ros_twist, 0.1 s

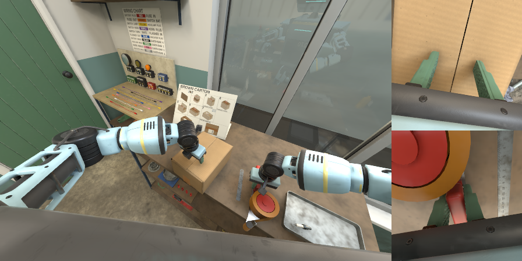R 412 -260 22, 1 1 -100, 25 97 1, 22. L 474 45 139, 21 -15 -97, -55 -83 1, 55. Base. Head 6 43. Camera 105 8 660, 73 7 -68, 10 -99 0

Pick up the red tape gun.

right_twist: {linear: {x: 0.019, y: 0.011, z: 0.183}, angular: {x: 0.00, y: -0.09, z: 0.05}}
right_gripper: {position: 0.000}
left_twist: {linear: {x: 0.000, y: 0.000, z: 0.000}, angular: {x: 0.00, y: 0.00, z: 0.00}}
left_gripper: {position: 0.056}
cmd_vel: {linear: {x: 0.000, y: 0.000}, angular: {z: 0.00}}
head: {pan: 0.00, tilt: 0.00}
